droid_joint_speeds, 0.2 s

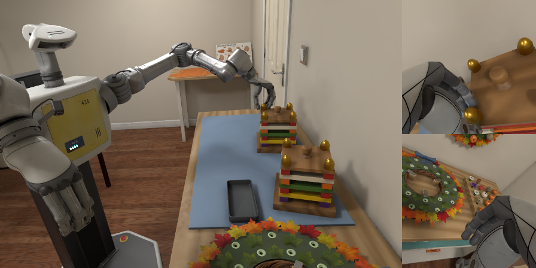R joints 94 95 -71 114 -96 76 -127, 544 -341 260, 0 0 -100, 98 -17 0, 30, tips 15 28 134, 25 73 135, 7 74 135, -11 74 132. L joints 75 93 -77 109 64 -71 81, 636 544 171, 0 -1 -100, -76 -65 1, 28, tips 15 -28 135, 25 -72 136, 6 -72 136, -11 -72 132. Torso joints 651. Base. Camera 928 -536 558, -46 79 -42, 88 47 -8

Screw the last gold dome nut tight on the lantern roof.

[0.00, 0.01, 0.00, 0.01, 0.00, 0.00, 0.00, 0.71, 0.000, 0.000, 0.000, 0.000, 0.000, 0.000, 0.000, 0.000, 0.000, 0.000, 0.000, 0.000, 0.05, -0.24, 0.02, -0.06, -0.08, -0.75, 0.98, 0.94, 0.002, -0.012, -0.001, -0.005, 0.013, 0.000, 0.000, 0.013, 0.000, 0.000, 0.013, 0.000, 0.000, 0.000, 0.000, 0.00]
